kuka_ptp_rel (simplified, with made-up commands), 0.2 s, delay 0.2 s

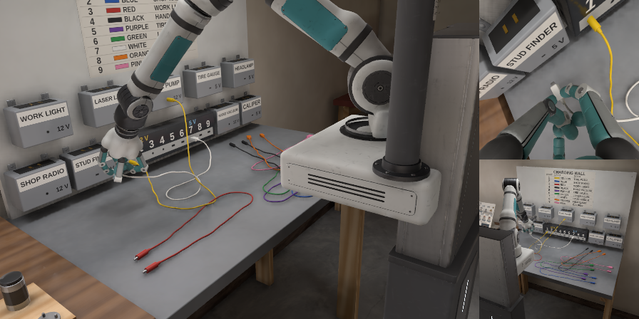R joints -26 41 98 -54 17 -105, 695 249 107, 55 0 -84, -84 0 -55, 39, tips 0 28 100, 13 -1 145, 16 22 108, -16 22 108, -12 -1 145. Torso joints 752. Base. Camera -253 829 526, 60 -71 -36, -77 -63 -5

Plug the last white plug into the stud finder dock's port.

PTP_REL {A1 0.81, A2 3.09, A3 -4.44, A4 3.89, A5 0.46, A6 -4.69}
GRIP(38.3)
